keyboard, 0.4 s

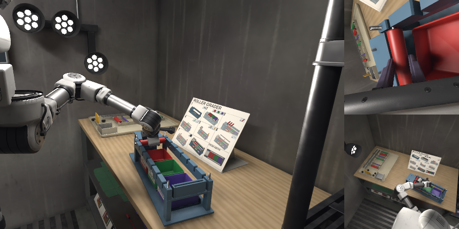R -79 397 963, -3 67 74, 27 72 -64, 29. Base. Camera 516, 1 27 96, 100 -4 0

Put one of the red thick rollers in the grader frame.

> r3 s4 z15
